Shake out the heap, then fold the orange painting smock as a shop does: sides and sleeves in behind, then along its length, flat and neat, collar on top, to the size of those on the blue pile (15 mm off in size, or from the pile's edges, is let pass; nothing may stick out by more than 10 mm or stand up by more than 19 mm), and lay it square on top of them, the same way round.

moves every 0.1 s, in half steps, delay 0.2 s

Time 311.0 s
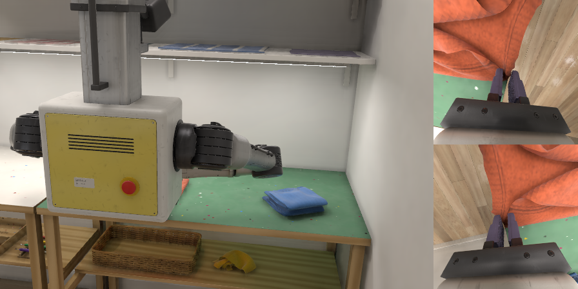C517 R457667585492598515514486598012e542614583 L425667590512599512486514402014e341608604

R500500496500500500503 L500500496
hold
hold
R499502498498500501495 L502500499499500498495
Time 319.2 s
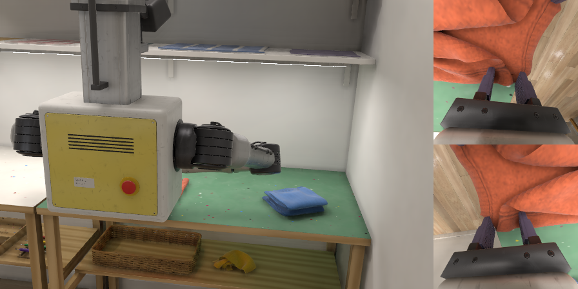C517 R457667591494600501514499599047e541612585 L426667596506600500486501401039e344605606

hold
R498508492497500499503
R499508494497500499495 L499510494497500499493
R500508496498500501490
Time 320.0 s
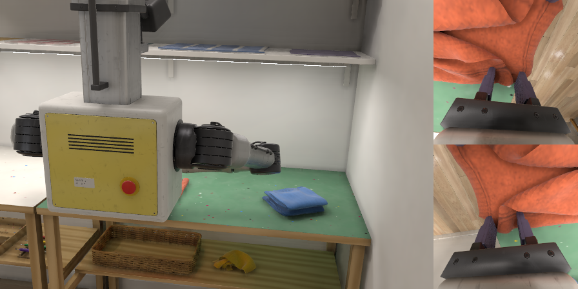C517 R457667591494600502514499599040e541612585 L426667596506600500486501401039e344605606

hold
hold
hold
hold
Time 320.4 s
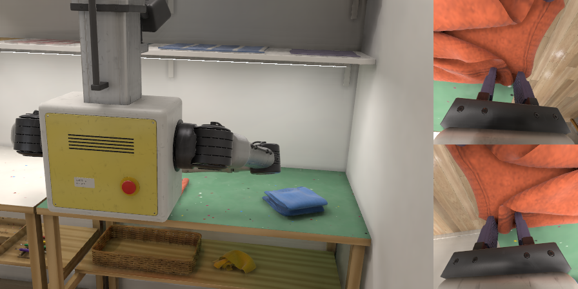C517 R457667592495600502514499599034e541612585 L426667596506600501486502401033e344605606

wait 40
R500508493498500501490 L498510492496500500492
R500508493498500501490
R499508494498500501490
hold
hold
hold
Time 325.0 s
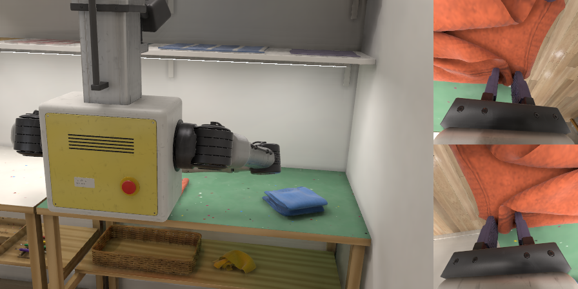C517 R457667592494600502514498599030e541612585 L426667596506600500486501401026e344605606

R500508488496500500496 L498510489498500501494
hold
hold
L498510489496500500500
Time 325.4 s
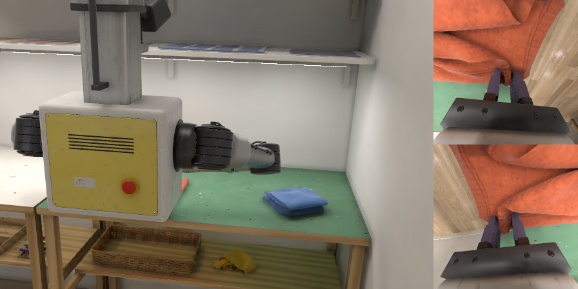C517 R457667592494600502514499599025e541612585 L426667596506600501486502401021e344605606

hold
hold
R498508489498500501492 L498510489497500499493
hold
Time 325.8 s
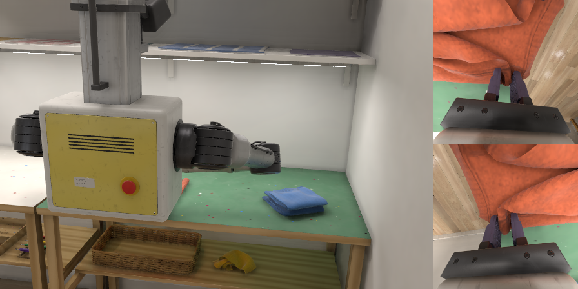C517 R457667592494600502514499599022e541612585 L426667596506600500486501401021e344605606

hold
L498510489497500502504
hold
hold
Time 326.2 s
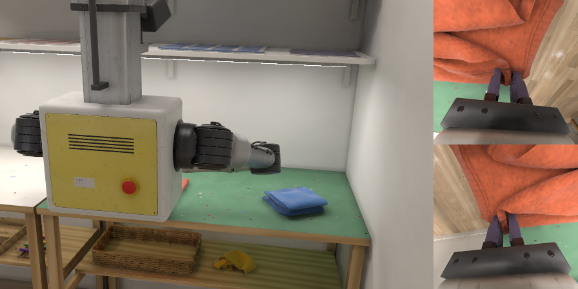C517 R457667592494600503514498599014e541612585 L426667596507600501486502401021e344605606

R499502494500500500500 L499502494500500500500
hold
R499502494498500501503
hold
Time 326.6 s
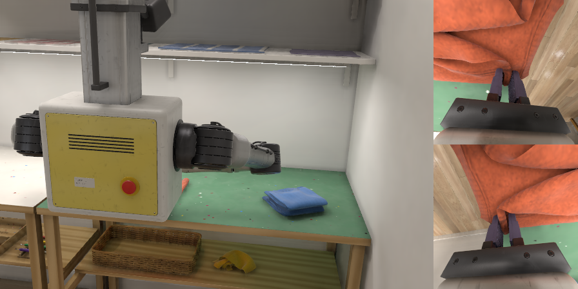C517 R457667592494600503514498599014e541612585 L426667596506600501486502401015e344605606

hold
R501504497500500500497
hold
hold
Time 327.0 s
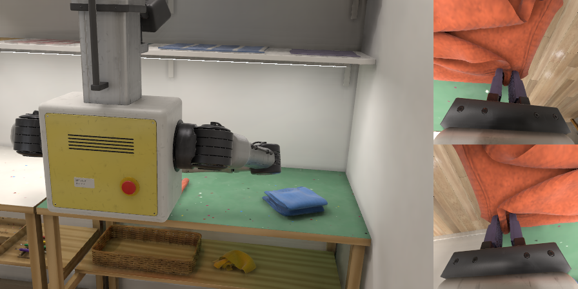C517 R457667591494600503514498599017e541612585 L426667596506600501486502401015e344605606

R501502497499500498490 L501504497498500501494
R500504496497500499494
R500504496 L500504496500500500494
R500504496500500500503
